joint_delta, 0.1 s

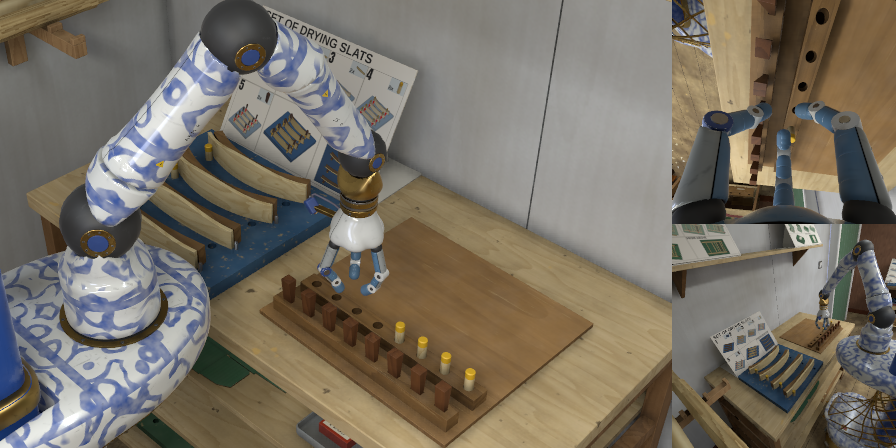R joints 40 31 20 119 -18 35 14, 418 -159 127, -3 1 -100, 93 -37 -3, 32, tips 0 -24 146, 20 12 146, -21 12 146. Torso joints 560. Base. Camera -571 -1032 1240, 59 54 -60, 69 -73 2

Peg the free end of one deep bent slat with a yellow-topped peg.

R536543485428500529454499t500500500i501500500m500500500 B500500500
